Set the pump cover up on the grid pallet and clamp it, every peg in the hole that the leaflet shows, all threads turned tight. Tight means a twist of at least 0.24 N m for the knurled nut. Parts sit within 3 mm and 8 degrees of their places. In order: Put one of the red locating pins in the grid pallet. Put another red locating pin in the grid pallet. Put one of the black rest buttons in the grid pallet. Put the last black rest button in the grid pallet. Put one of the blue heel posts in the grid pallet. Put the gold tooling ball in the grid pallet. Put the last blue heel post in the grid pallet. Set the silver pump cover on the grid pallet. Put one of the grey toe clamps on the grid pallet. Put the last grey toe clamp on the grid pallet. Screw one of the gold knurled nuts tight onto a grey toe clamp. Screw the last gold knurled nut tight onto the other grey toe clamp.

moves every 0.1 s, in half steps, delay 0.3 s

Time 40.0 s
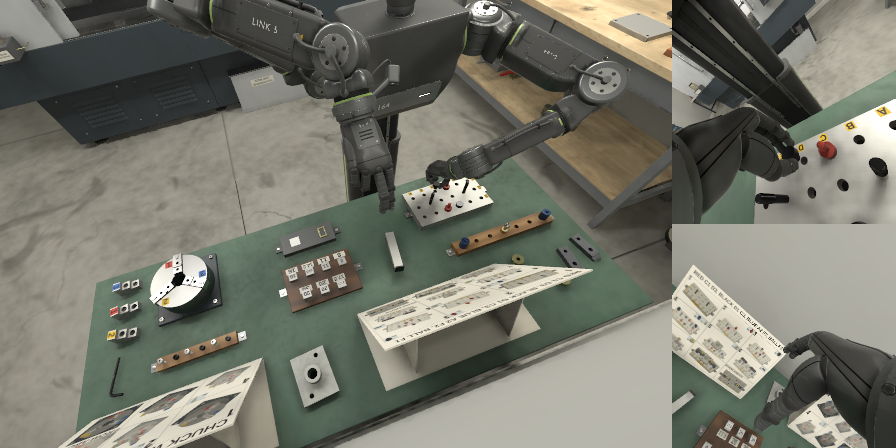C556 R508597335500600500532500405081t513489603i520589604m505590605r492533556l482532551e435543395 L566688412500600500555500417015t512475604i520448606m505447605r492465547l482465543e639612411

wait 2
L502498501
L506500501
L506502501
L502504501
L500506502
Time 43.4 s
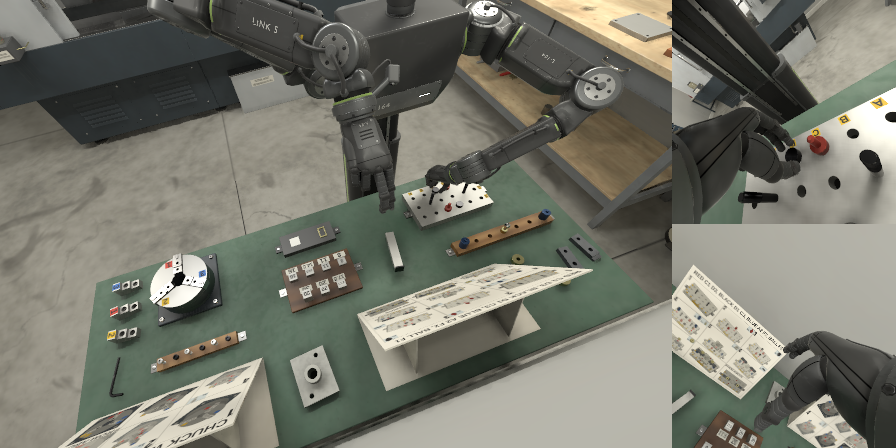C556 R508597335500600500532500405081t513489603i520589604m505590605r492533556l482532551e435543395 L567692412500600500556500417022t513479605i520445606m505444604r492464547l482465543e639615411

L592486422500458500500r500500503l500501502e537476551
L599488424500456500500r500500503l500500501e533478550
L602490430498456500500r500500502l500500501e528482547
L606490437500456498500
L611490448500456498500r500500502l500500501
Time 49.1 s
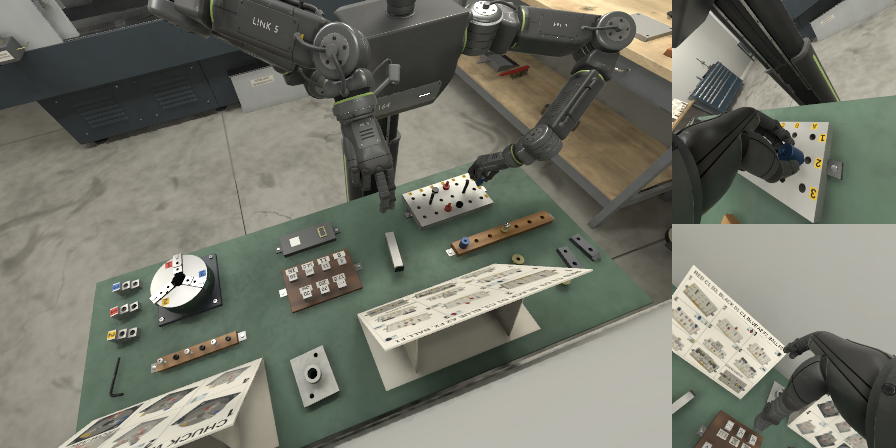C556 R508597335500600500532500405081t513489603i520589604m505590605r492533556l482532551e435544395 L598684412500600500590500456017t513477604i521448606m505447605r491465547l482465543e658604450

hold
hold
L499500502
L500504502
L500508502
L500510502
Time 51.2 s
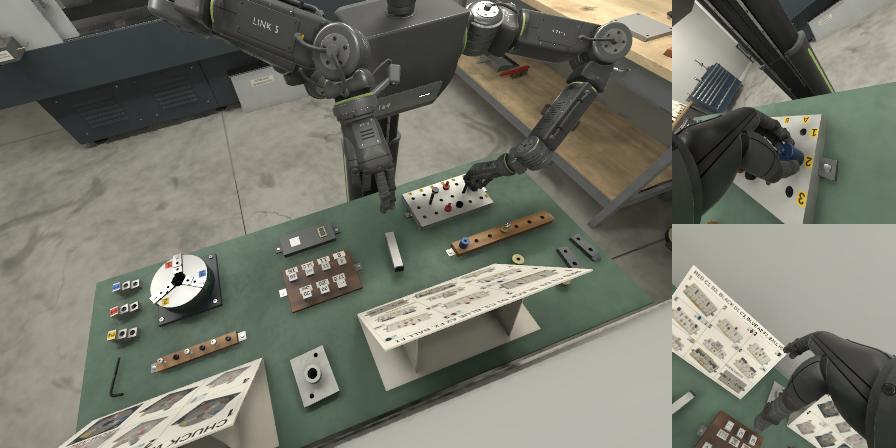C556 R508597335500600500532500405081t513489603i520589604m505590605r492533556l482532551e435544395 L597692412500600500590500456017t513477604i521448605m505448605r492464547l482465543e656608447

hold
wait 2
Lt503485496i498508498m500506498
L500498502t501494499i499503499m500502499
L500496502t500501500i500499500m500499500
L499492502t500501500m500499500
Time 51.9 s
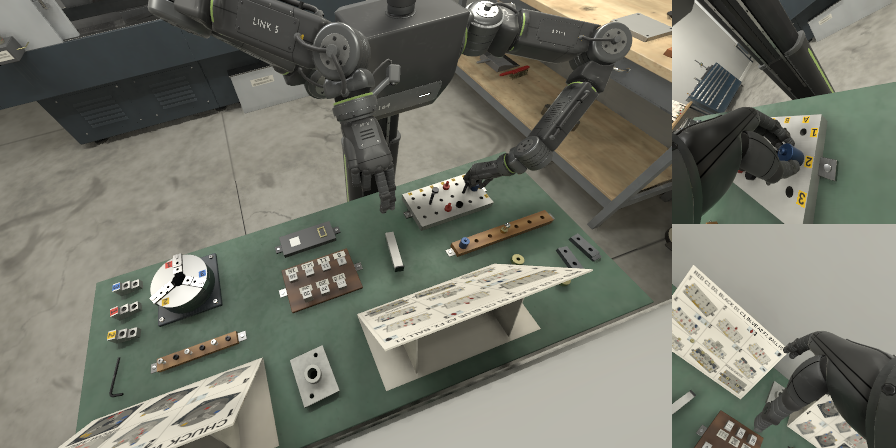C556 R508597335500600500532500405081t513489603i520589604m505590605r492533556l482532551e435544395 L597692412500600500590500456017t513477604i521448606m505448605r492464547l482465543e656608447

L499474502t500501500i500499500m500498500
L500454498t500502500i500498500m500498500
L505436478500494500500t500504500i500494500m500494500r500500501l500500501
L513430452500488500500t500506500i500491500m500492500r500500503l500500502
L520444423500484500500t500503500i499493500r500501503l500501502
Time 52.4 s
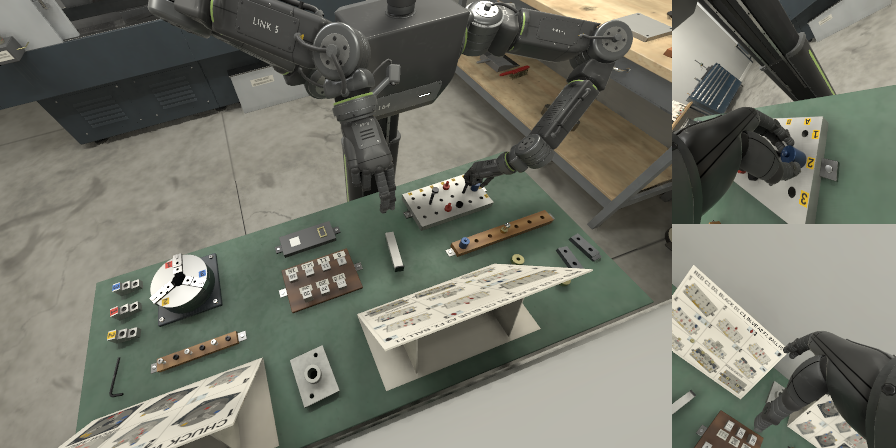C556 R508597335500600500532500405081t513489603i520589604m505590605r492533556l482532551e435544395 L597689412500600500590500456021t513480605i521446606m505446605r492464547l482465543e657608447

L526462403500484500500r500502505l500502504
L528482390500484500500r500501504l500501504e486496433
L529494386500482500500e482498428
L529508386500482500500r500500502
L529522392498482500500r500500502l501500501
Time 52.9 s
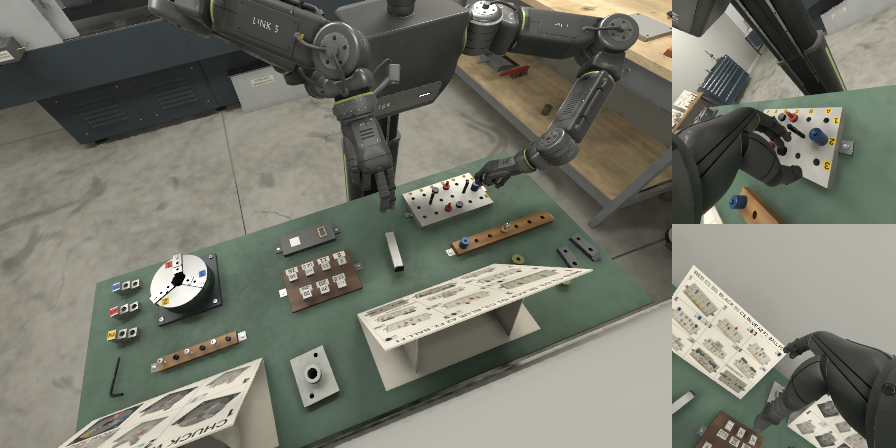C556 R508597336500600500532500405081t513489603i520589604m505590605r492533556l482532551e435544395 L601678398500600500593500464034t513484605i520437606m505437605r492466552l482467547e657604446

L525548409498482499500
L520570429498484499500r500500501
L510576458498488499500l500500501
L504566483e481530474
L501550498
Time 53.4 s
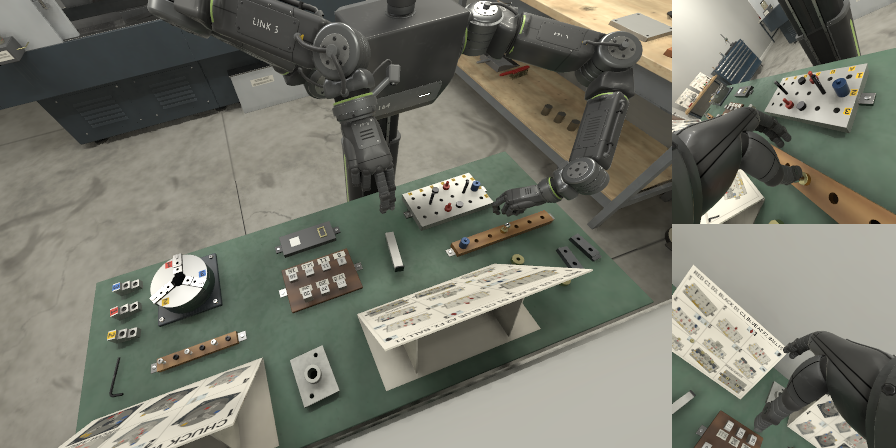C556 R508597335500600500532500405081t513489603i520589604m505590605r492533556l482532551e434543395 L608684374499600501597501477034t513484605i520437606m505437605r492466555l482467549e651609428

L500534502
L499520502
hold
hold
hold
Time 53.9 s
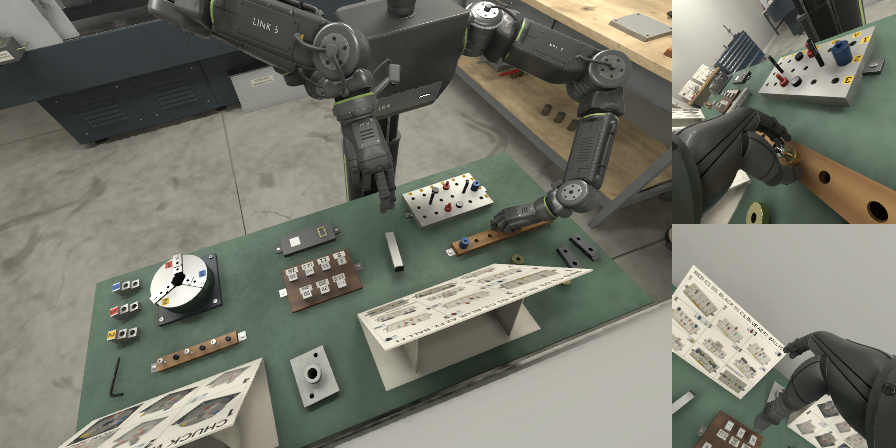C556 R508597335500600500532500405081t513489603i520589604m505590605r492533556l482532551e434544395 L608695371500600500598500480034t513484605i520437606m505437605r492466555l482467550e648613425

hold
L500500502t500494500i500507500m500505500
L502502500
Lt500495500i500507500m500505500
Lt500495500i500507500m500505500
Lt500495500i500508499m500505500
Lt500495500i500508499m500505500
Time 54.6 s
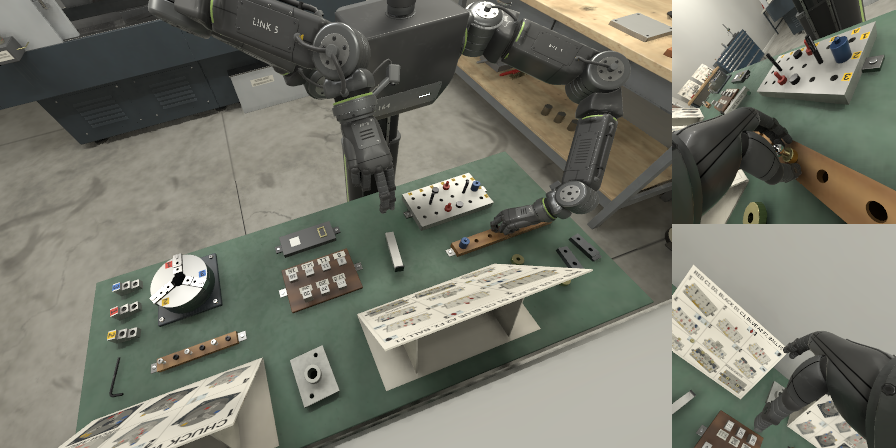C556 R508597335500600500532500405081t513489603i520589604m505590605r492533556l482532551e434544395 L608696371500600500598500480026t513480605i520442606m505441605r492466555l482467550e648614425

Lt500495500i500508499m500505500
Lt500500499i500501500m500505500
Lm500506500
Lt500495499i499504499m500501499
L500502502t501489498i499506499m500501499r500500499l500500499
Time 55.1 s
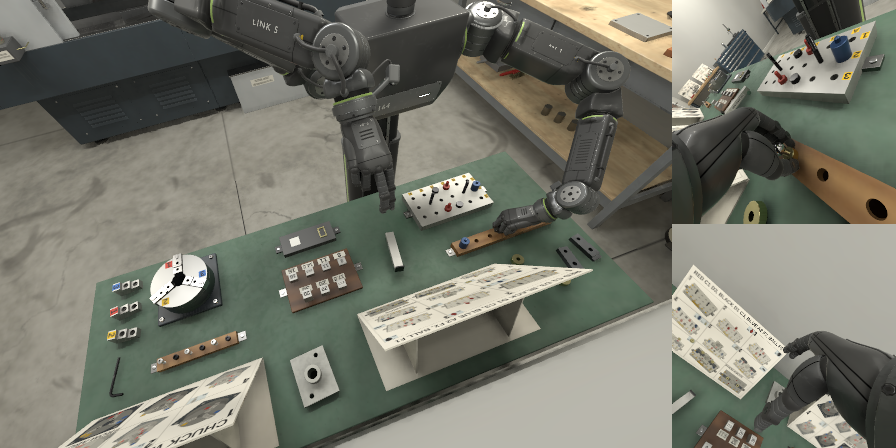C556 R508597335500600500532500405081t513489603i520589604m505590605r492533556l482532551e435544395 L609696371500600500598500480013t513475605i521450606m505448606r492466555l482467550e648614424

L500500502t501484496i498507498m500503498r500500497l500500498
L500490502i498508497m500505497l501500498
L500476502m500506497r500500498l501500498
L500460502r500500498l501500498
L497446505r500500498l500500498
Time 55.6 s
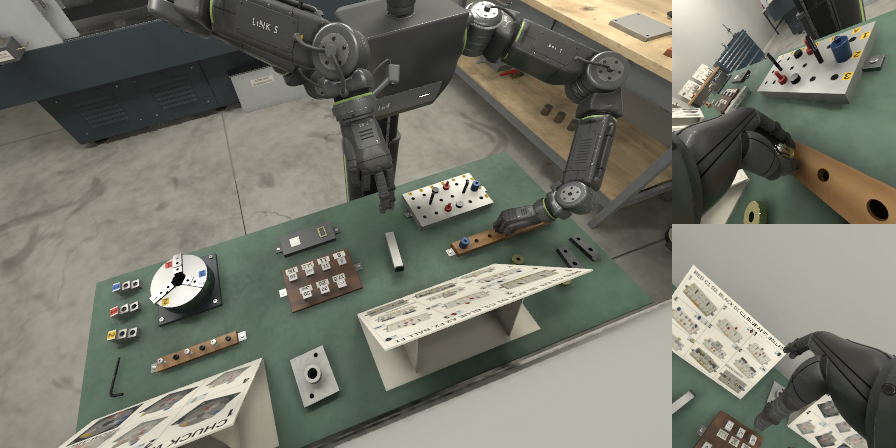C556 R508597335500600500532500405081t513489603i520589604m505590605r492533556l482532551e435544395 L609695371500600500598500480011t512474605i520451606m505450606r492466553l482467549e648614424

L486424510500504500500
L469406518500508500500t503486496r500500498l500500498e516450515
L444406532502510500500
L421420546502510500500
L403442557502512500500r500499498l500499498
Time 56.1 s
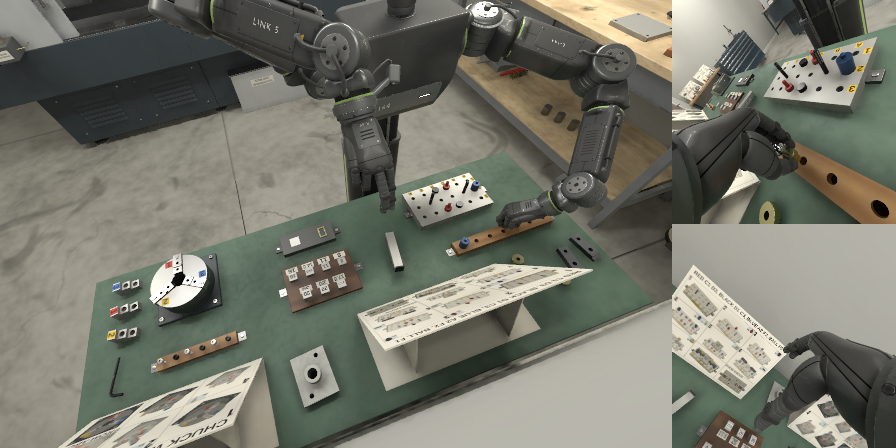C556 R508597335500600500532500405081t513489603i520589604m505590605r492533556l482532551e434544395 L608687371500600500598500480011t512474605i520451606m506450605r492466551l482467546e650610427

L394460561500512502500
L388476565500512502500
L387488567500510502500e484498469
L385496568502510501500r499499499l500499500e476496454
L385502568502512501500
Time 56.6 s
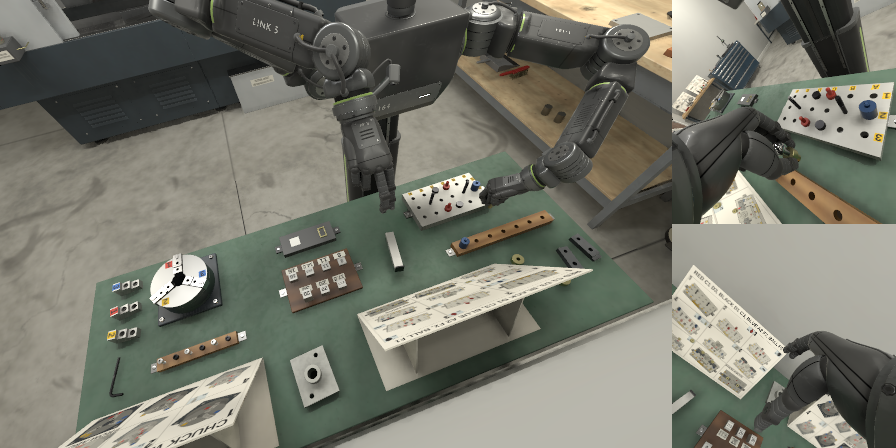C556 R508597335500600500532500405081t513489603i520589604m505590605r492533556l482532551e435544395 L592671380501600499596499472011t513474605i520451606m506450605r492466548l482466543e652602428

L385508568500512502500
L387518567500512502500
L390534564500510502500
L399550560500510502500
L421570548500510502500e439552443
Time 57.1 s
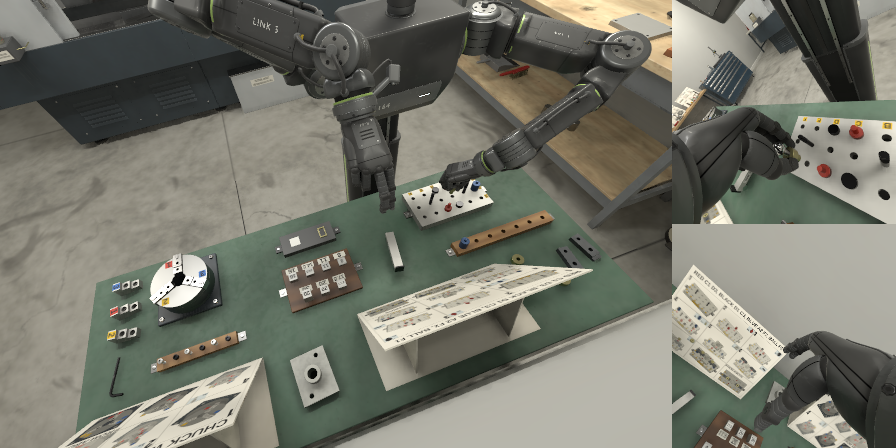C556 R508597335500600500532500405081t513489603i520589604m505590605r492533556l482532551e435544395 L567670394501600500593499464011t513474605i520451606m506450605r491465547l482465543e647602419

L447584534500510502500e449556461
L472576519e466548480
L488556511e480536493
L496530507
L499512504
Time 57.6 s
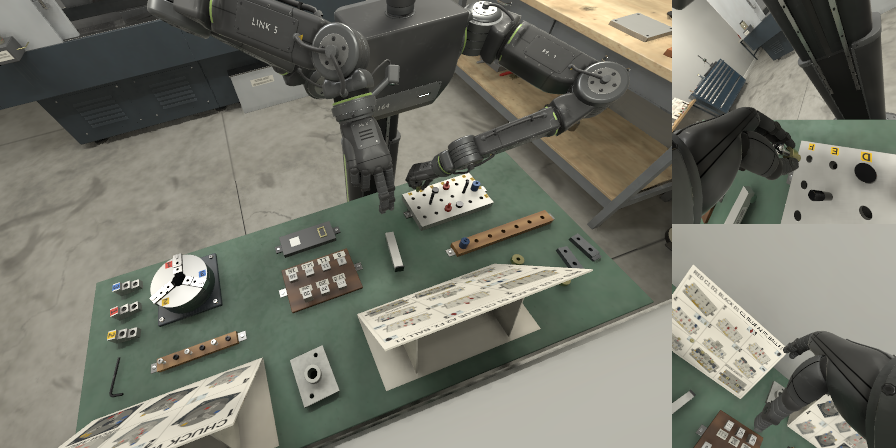C556 R508597335500600500532500405081t513489603i520589604m505590605r492533556l482532551e435544395 L548682405501600500590499457011t513474605i520451606m506450605r491465547l482465543e634611406

hold
L500500502
hold
hold
hold
hold
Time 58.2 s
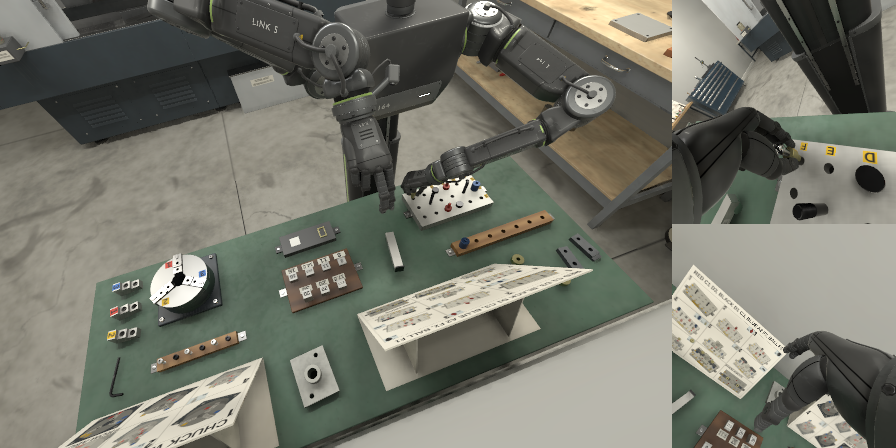C556 R508597335500600500532500405081t513489603i520589604m505590605r492533556l482532551e435544395 L546690406500600500590500456011t513474605i520451606m506450605r491465547l482465543e632615405

L503500503
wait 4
L502500500
L502502500
L502504500
L502506501
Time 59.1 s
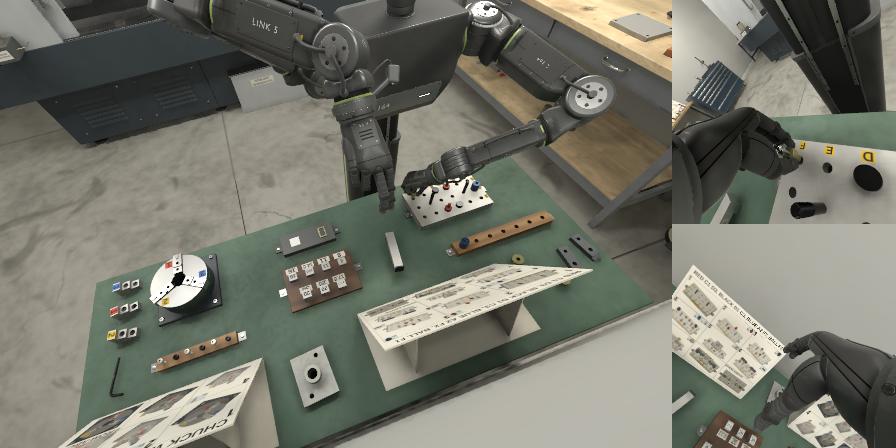C556 R508597335500600500532500405081t513489603i520589604m505590605r492533556l482532551e435544395 L547690406500600500590500456011t513474605i520451606m506450605r491465547l482465543e632615405

L500508502
L500508502
L500508502
L500508502
L500510502
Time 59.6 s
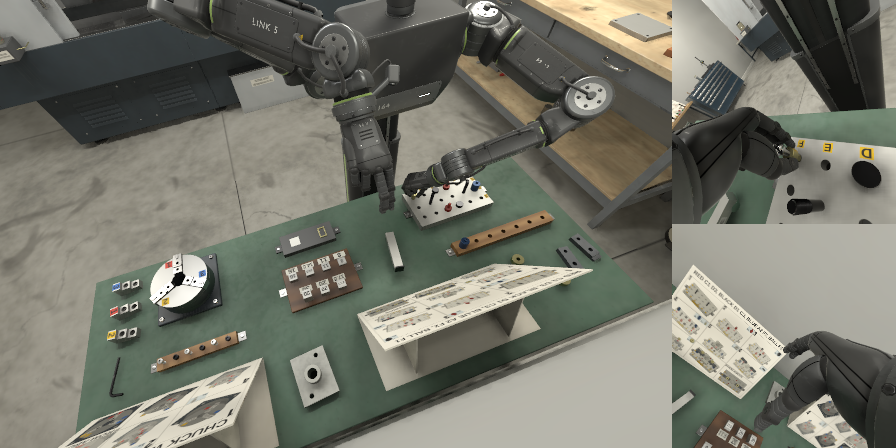C556 R508597335500600500532500405081t513489603i520589604m505590605r492533556l482532551e434544395 L547691405500600500590500456011t513474605i520451606m506450605r491465547l482465543e632616405

L500510502
L500510502
L500510502
hold
hold
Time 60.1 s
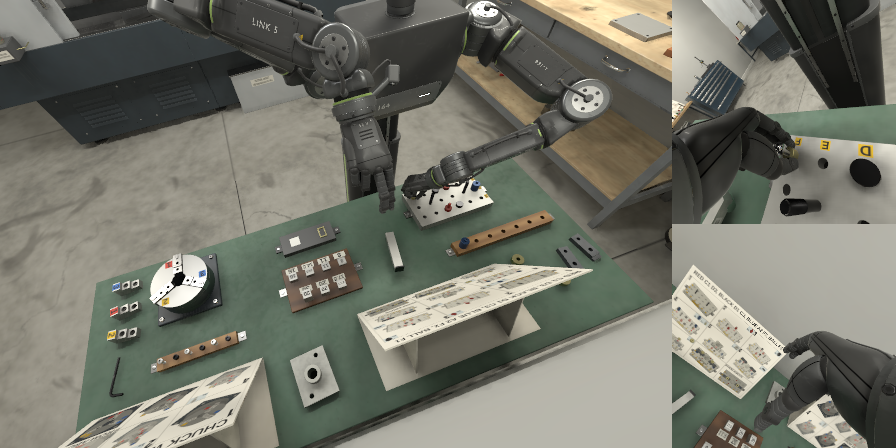C556 R508597335500600500532500405081t513489603i520589604m505590605r492533556l482532551e435544395 L547693405500600500590500456011t513474605i520451606m506450605r491465547l482465543e632617405

L500498502
hold
hold
hold
hold
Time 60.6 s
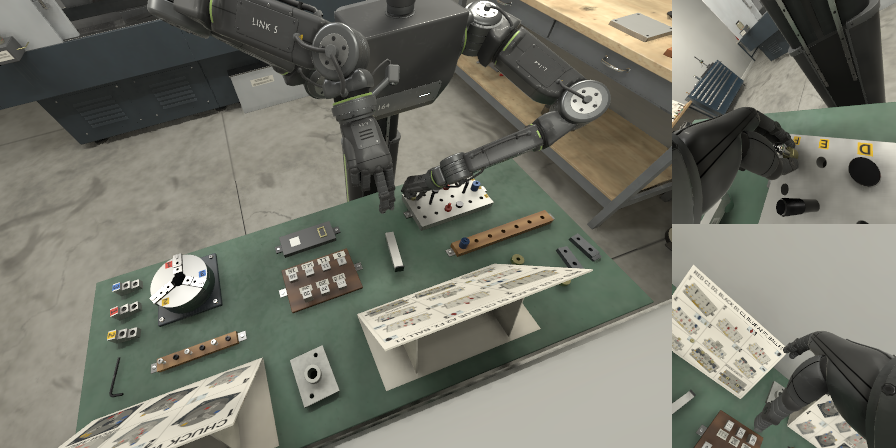C556 R508597335500600500532500405081t513489603i520589604m505590605r492533556l482532551e435544395 L547694405500600500590500456011t513474605i520451606m506450605r491465547l482465543e631618405

hold
Lt502491498i499505499m499503499
Lt500498500i500501500m500501500
L501496504t500501500i500499500m500499500
L501492504t500501500m501499500
L501474504t500502499i500498499m500498499
L502452500t500502500i500498500m500497500
L512432483t500506500i500492500m500493500r500500501l500500501
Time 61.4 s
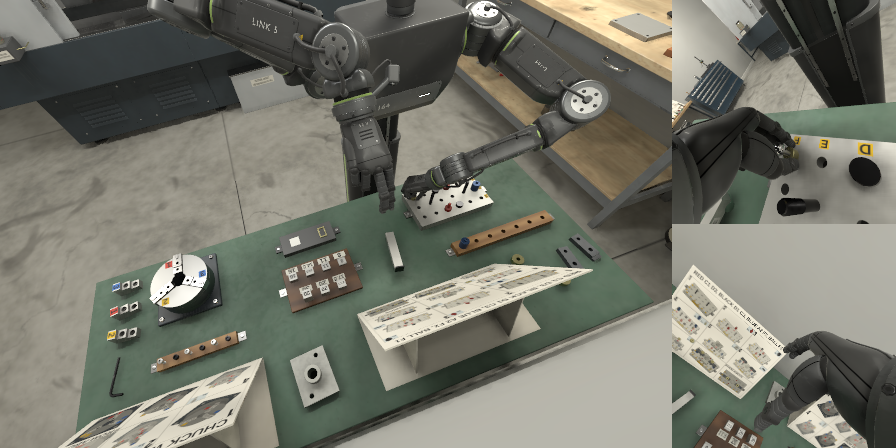C556 R508597335500600500532500405081t513489603i520589604m505590605r492533556l482532551e435544395 L547694405500600500590500456013t513475605i521449606m506449606r491465547l482465543e631618405

L526424463t500509500i499489500m500490500r501502503l500502504
L540434439t500506500r500501505l500501503
L555452421r500501503l501501504
L562472409r500500502l501501503e518480514
L565484404r500500502e510488508
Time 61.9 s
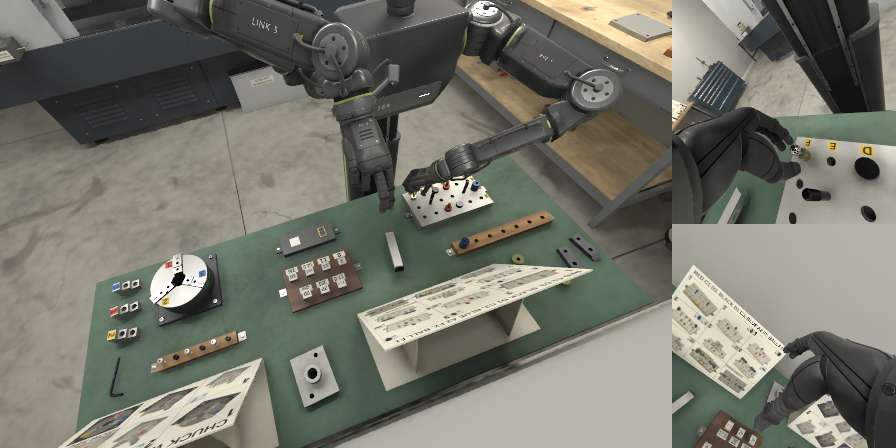C556 R508597335500600500532500405081t513489603i520589604m505590605r492533556l482532551e435544395 L550682401500600500590500456031t513483605i520440606m506440605r492466549l481466545e636610407

L564494402e502496501
L565500404498500500500r500500502l500500501e495504495
L565508404r500500502l500500501e489508490
L563518406
L557538414r500500501
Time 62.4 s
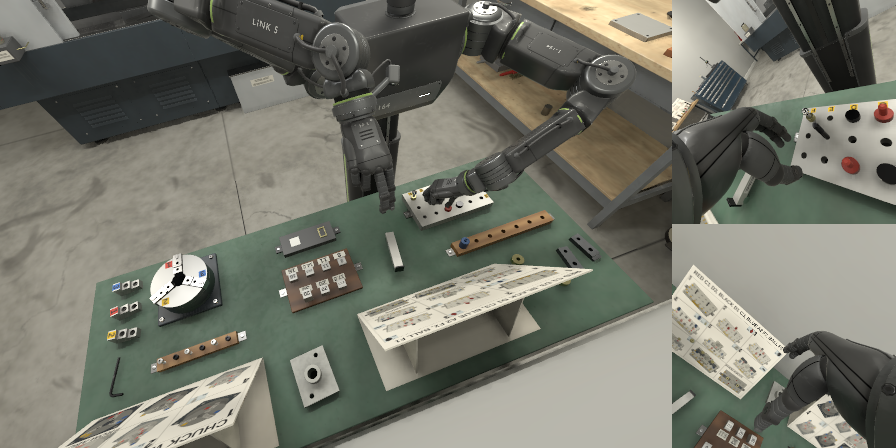C556 R508597335500600500532500405081t513489603i520589604m505590605r492533556l482532551e434544395 L562677383500600501590500456035t513484605i520437606m506438605r492466553l482467549e638608409

L548554428
L530562455
L514558480
L505546497
L500534502
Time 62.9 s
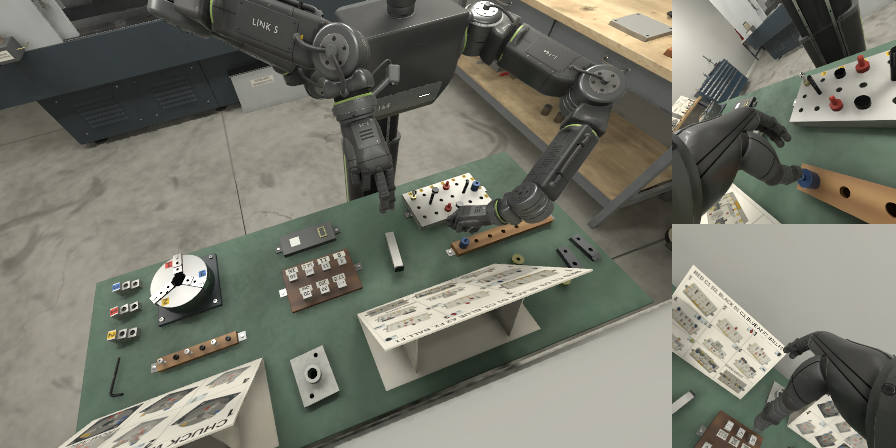C556 R508597335500600500532500405081t513489603i520589604m505590605r492533556l482532551e434544395 L575683363499600501590501456035t513484605i520437606m506438605r492466555l482467550e634612406

L500520502e490506494
L500510502
hold
hold
hold
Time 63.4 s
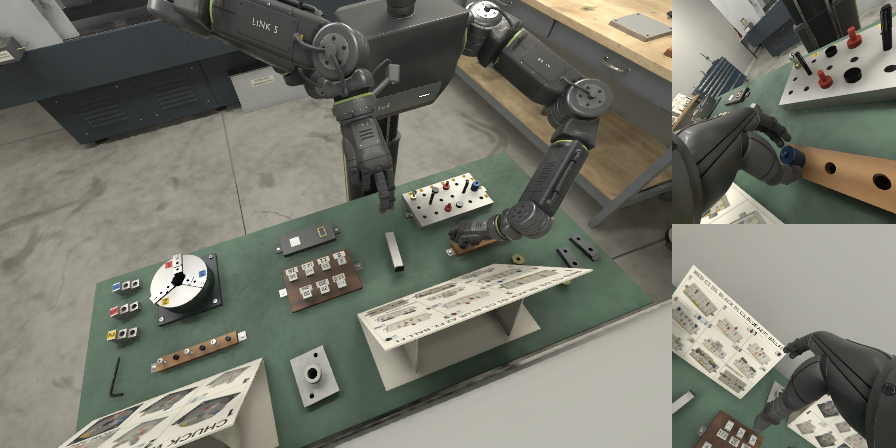C556 R508597335500600500532500405081t513489603i520589604m505590605r492533556l482532551e434544395 L576692361500600500590500456035t513484605i520437606m506438605r492466555l482467550e631618405

L502500501t500496499i500504499m500502500
Lt500494499i500506499m500505500
L502502500
Lt500497500i500504500m500505500
Lt500497500i500503500m500505500
L500498502i500503500m500505500
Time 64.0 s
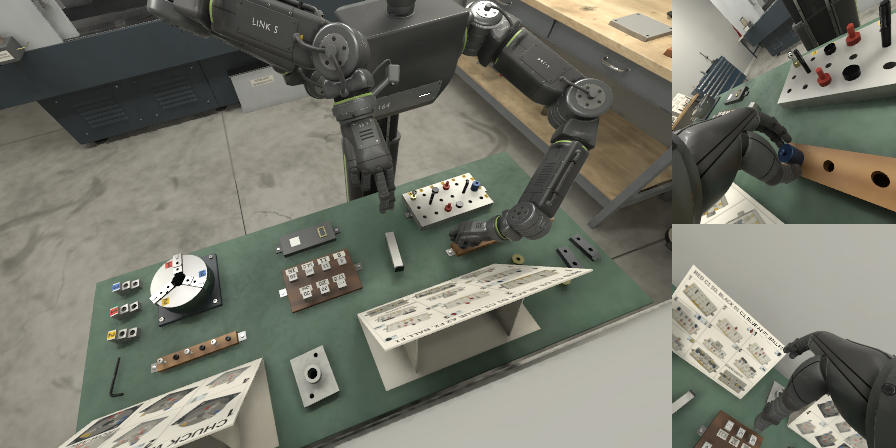C556 R508597335500600500532500405081t513489603i520589604m505590605r492533556l482532551e434543395 L577693360500600500590500456026t513480604i520441605m506441605r492466555l482467550e631617404

Lt500497500i500504500m500505500
Lt500499500i500499500m499501500
Lt501492498i500502499m499503498r500500499
L501498504t501486496i499505498m499506497r500500498l501500498
L501486504t501483495i499508498m500508497r500500497
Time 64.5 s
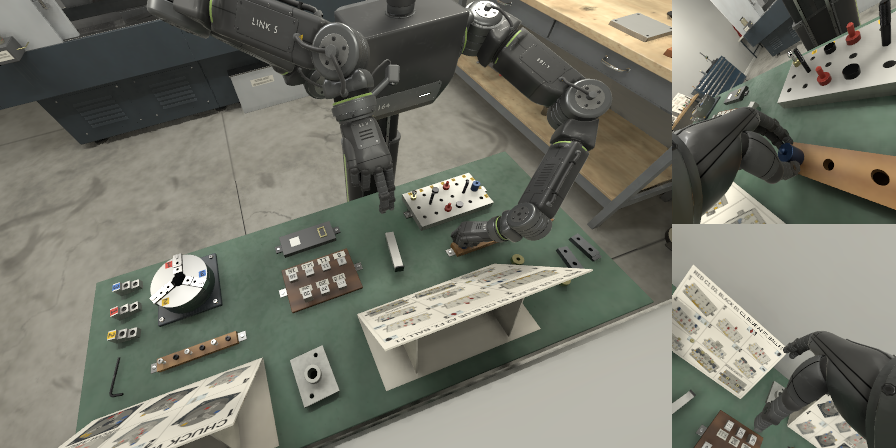C556 R508597335500600500532500405081t513489603i520589604m505590605r492533556l482532551e434543395 L577693360500600500590500456020t513478604i520445605m506446606r492466555l482467550e630618404

L500472502l501500498
L500458502t501484495i499509498m500509497r500500498l500500498
L496450509r500500498l500500498
L476448537r500500498l500500498
L451452568r500500498l500499498e524470513
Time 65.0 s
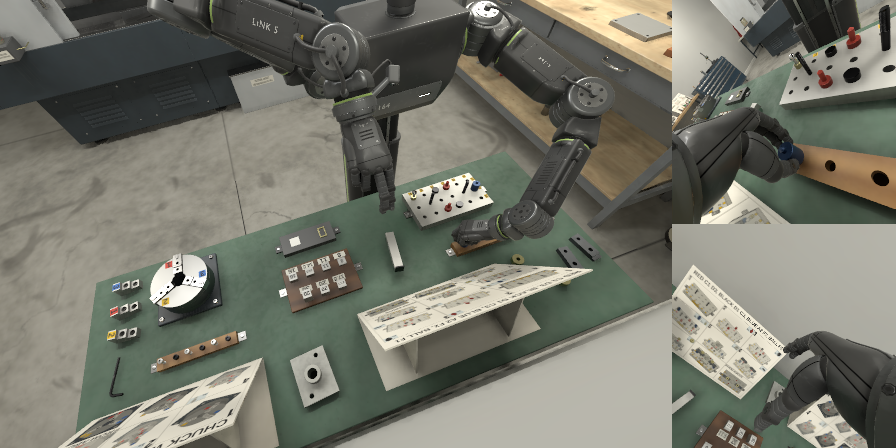C556 R508597335500600500532500405081t513489603i520589604m505590605r492533556l482532551e434543395 L577690360500600500590500456017t513476604i520445605m505447605r492466552l483467548e631617404

L431464595e522472513
L422476608r500499498l500499498e515480509
L419484613e507488504
L419492613e497496497
L422504610e489500488
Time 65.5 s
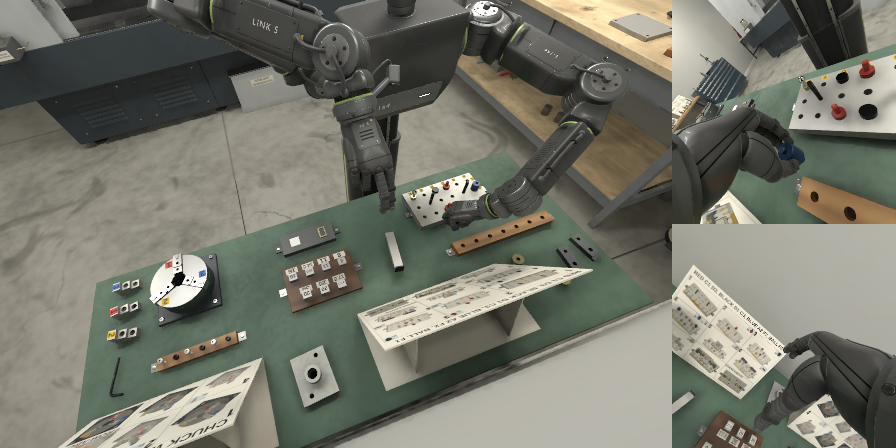C556 R508597335500600500532500405081t513489603i520589604m505590605r492533556l482532551e434544395 L568681371501600499590499456017t513476604i520446605m505447605r492466549l482466545e636610407

L430516600r500499499l500499499
L451530570
L474536537
L491530515
hold
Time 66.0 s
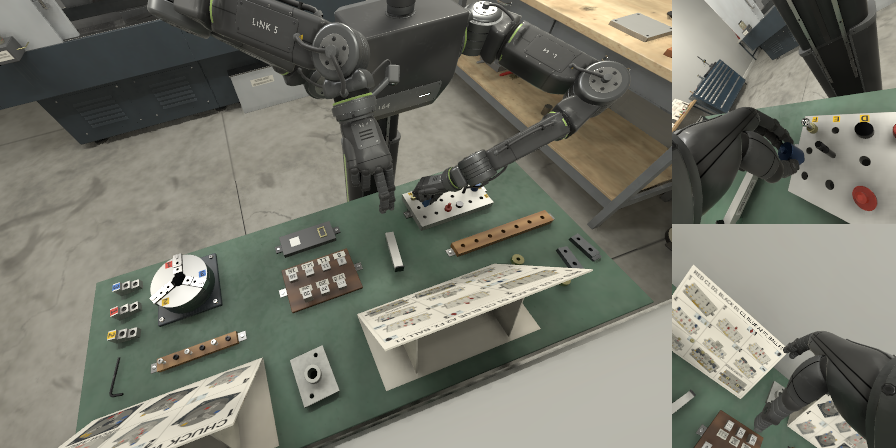C556 R508597335500600500532500405081t513489603i520589604m505590605r492533556l482532551e434544395 L552682394501600499590499456017t513476604i520446605m505447605r492465548l482465543e635609406

hold
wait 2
L500500502
L500502500
L500506498
L500508500
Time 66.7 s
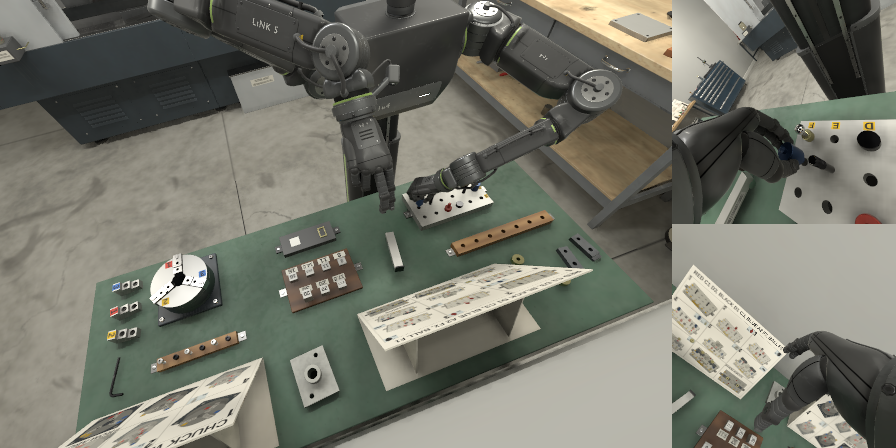C556 R508597335500600500532500405081t513489603i520589604m505590605r492533556l482532551e435544395 L550687396500600500590500456017t513476604i520446605m505447605r492465547l482465543e633613405

L500508502
L500506502
L500504502
L500504502
L500506502
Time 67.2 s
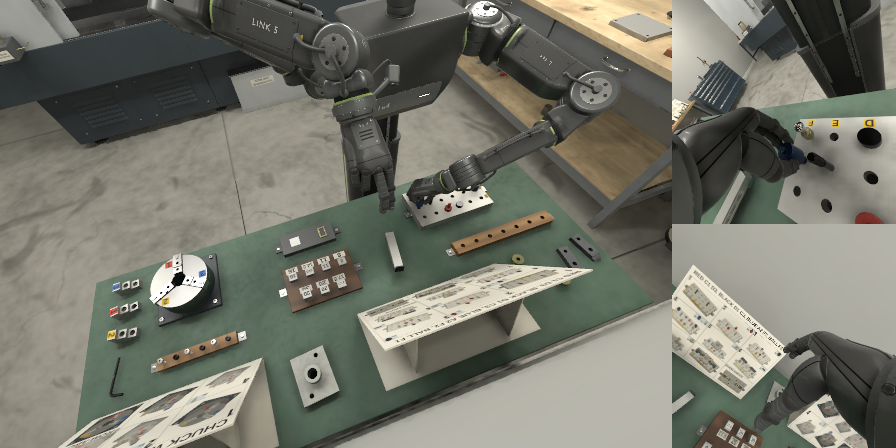C556 R508597335500600500532500405081t513489603i520589604m505590605r492533556l482532551e435544395 L550688396500600500590500456017t513476604i520446605m505447605r492465547l482465543e633614405

L500508502
L500510502
L501510504
L501510504
L500510502
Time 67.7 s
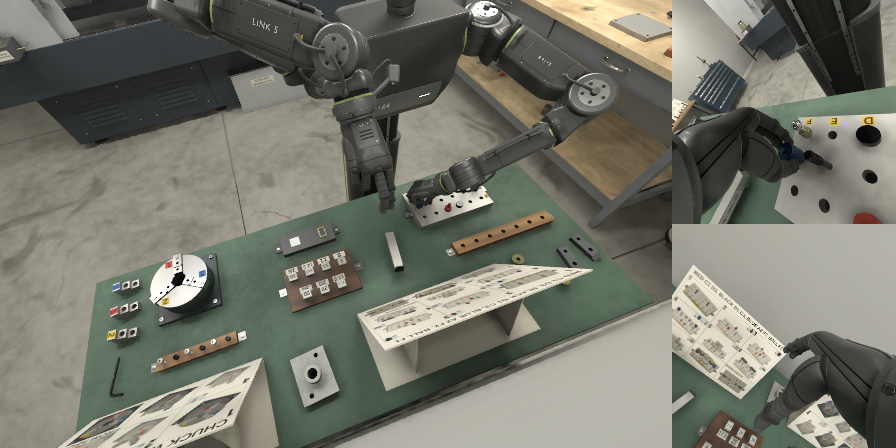C556 R508597335500600500532500405081t513489603i520589604m505590605r492533556l482532551e434544395 L550690396500600500590500456017t513476604i520446605m505447605r492465547l482465543e633615405

L499508502t500484495m500508496r499499500
hold
hold
L500498502
hold
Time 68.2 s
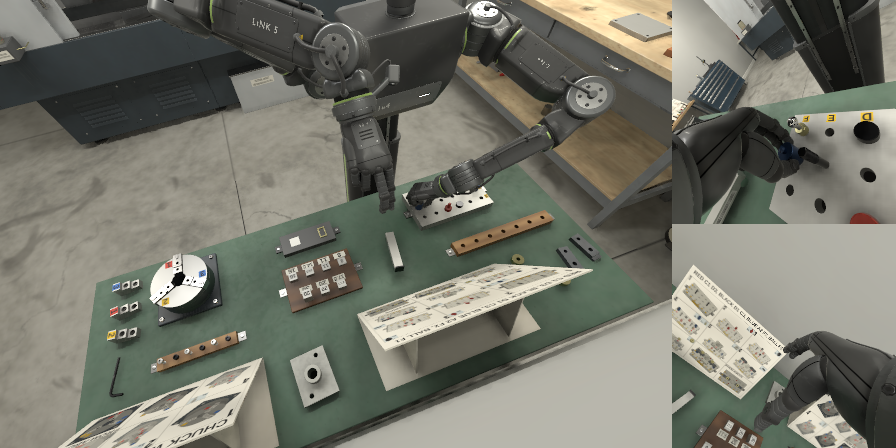C556 R508597335500600500532500405081t513489603i520589604m505590605r492533556l482532551e434544395 L550692396500600500590500456017t513476604i520446605m505447605r492465547l482465543e632616405

hold
hold
hold
hold
Lt500492498i499504499m500504499
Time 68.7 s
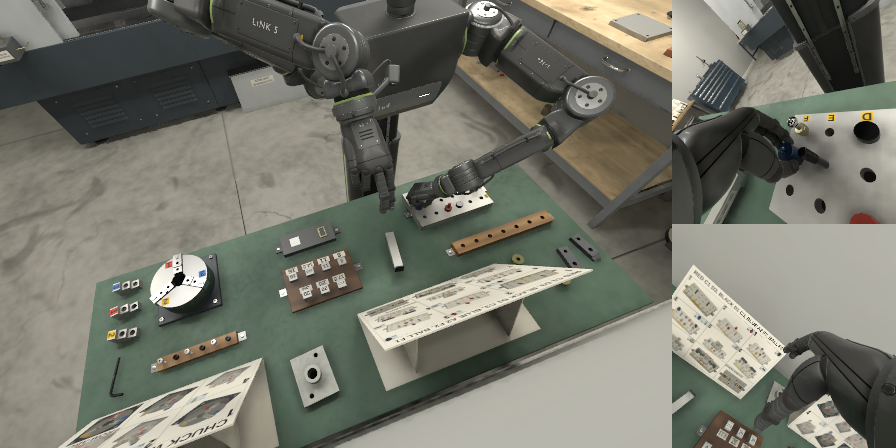C556 R508597335500600500532500405081t513489603i520589604m505590605r492533556l482532551e434544395 L550692396500600500590500456017t513476604i520446605m505447605r491464547l482465543e632616405

Lt501500500i500501500m500501500
L499496502t500501500i500499500m500499500
L500492502t500501500i500498500m500498500
L501474504t500501500i500497500m500498500
L506456501t500502500i500497500m500497500
L536444487500492500500t500506500i500494500m500493500r500500501l500501503
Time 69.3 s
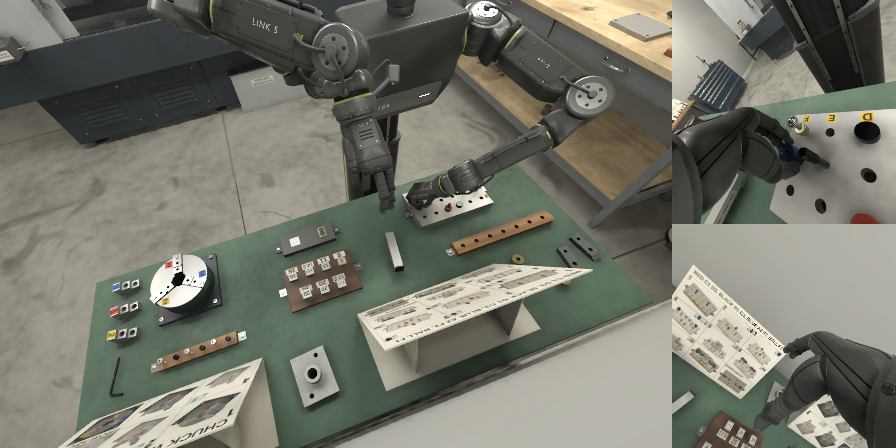C556 R508597335500600500532500405081t513489603i520589604m505590605r492533556l482532551e434544395 L550692396500600500590500456021t513479604i521445605m506446605r491464547l482465543e632616405

L571442470500486500500t500505500r501503503
L601448459500480500500t500503500m500495500r500502505l501502505
L616456453500478500500r500501503l500500503e563462571
L621462449500476500500r500500502l500500502
L621466449502476500500r500500502l500500501
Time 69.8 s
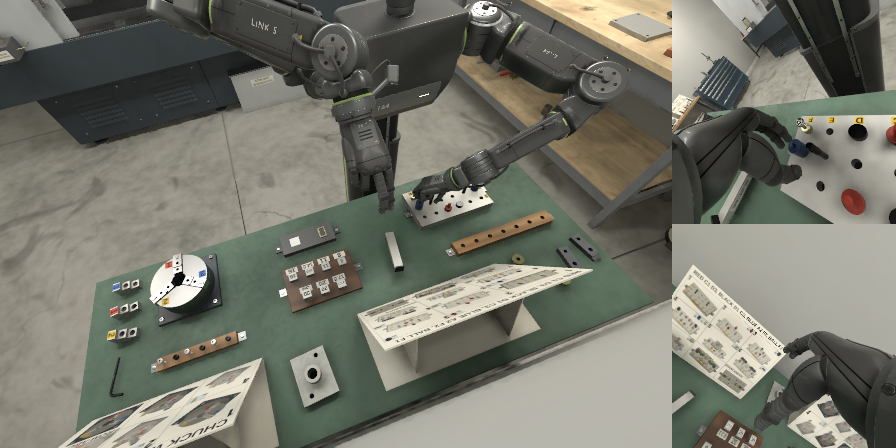C556 R508597335500600500532500405081t513489603i520589604m505590605r492533556l482532551e434544395 L557682393500600500592500460032t513484604i520439605m506439605r492466550l481466545e638611409

L621468448502476500500
L621468448500478500500r500500502l500500501
L623468447500478498500r500500502
L623468447500478498500l501500501e516484533
L619470450500478498500l501501501e513480526
